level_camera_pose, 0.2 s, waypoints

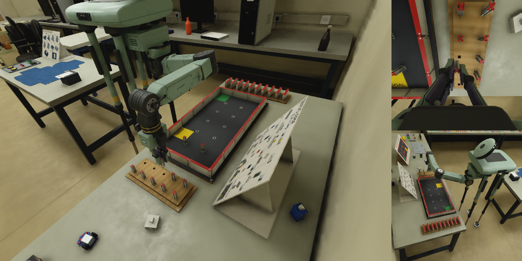R -171 522 475, 0 100 0, -58 0 -81, 11. Base. Camera 1382, -5 64 77, 100 7 0
R457630369500600500442500419011 B500500500

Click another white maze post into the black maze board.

R463625380500600500442500418000
